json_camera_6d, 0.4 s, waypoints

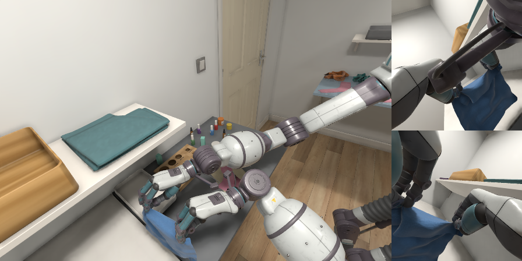R -156 254 617, -57 80 18, -70 -35 -62, 0, tips 18 54 151, 30 66 153, 6 68 154. L -36 299 534, -55 82 16, 70 34 63, 0, tips 21 -57 150, 34 -65 153, 5 -66 153. Base. Camera 755, -9 -82 -57
{"right": {"position": [-0.156, 0.254, 0.617], "rotation": [0.439, 0.478, -0.761, -0.697, -0.353, -0.624], "gripper": 0.000, "thumb": [0.018, 0.054, 0.151], "index": [0.030, 0.066, 0.153], "middle": [0.006, 0.068, 0.154]}, "left": {"position": [-0.036, 0.299, 0.534], "rotation": [-0.462, -0.461, 0.758, 0.696, 0.342, 0.632], "gripper": 0.000, "thumb": [0.021, -0.057, 0.150], "index": [0.034, -0.065, 0.153], "middle": [0.005, -0.066, 0.153]}, "base": [0.000, 0.000, 0.000]}

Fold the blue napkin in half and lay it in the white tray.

{"right": {"position": [-0.146, 0.276, 0.643], "rotation": [0.438, 0.476, -0.763, -0.757, -0.262, -0.598], "gripper": 0.000, "thumb": [0.026, 0.084, 0.136], "index": [0.029, 0.046, 0.144], "middle": [0.007, 0.056, 0.148]}, "left": {"position": [-0.026, 0.320, 0.559], "rotation": [-0.461, -0.466, 0.755, 0.749, 0.252, 0.613], "gripper": 0.000, "thumb": [0.026, -0.084, 0.136], "index": [0.029, -0.046, 0.143], "middle": [0.006, -0.057, 0.149]}, "base": [0.000, 0.000, 0.000]}
